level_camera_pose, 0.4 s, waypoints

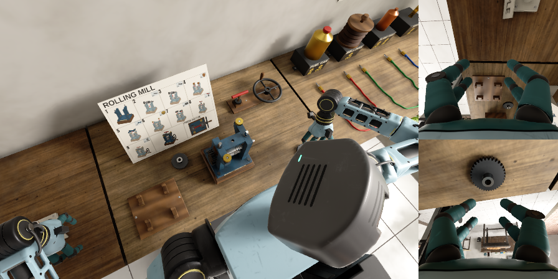R 471 826 335, 11 89 -45, 97 0 23, 39, tips 19 -28 131, 19 28 131, -19 28 131, -19 -28 131. L -386 714 -5, 0 100 0, -44 0 90, 61, tips 19 39 131, 19 -39 131, -19 -39 131, -19 39 131. Base. Camera 915, 3 91 40, 100 -4 0
R618707334511589455597500523039t500500500i500500500m500500500r500500500 L404679249500600500456500590061t500500500i500500500m500500500r500500500 B500500500

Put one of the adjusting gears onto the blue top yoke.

R617721334511589455597500523040 L404679249500600500456500590062m500500499
